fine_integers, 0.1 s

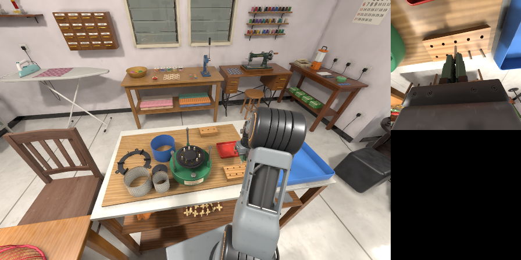R 426 -256 130, 0 -1 -100, -14 -99 1, 6. Base. Camera 21 140 744, 73 -24 -64, -31 -95 0
42566,-25587,13008,31269,-2261,23,558,0,0,0

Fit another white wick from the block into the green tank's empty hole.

42784,-25239,14401,31265,-2258,36,0,-1,0,-1
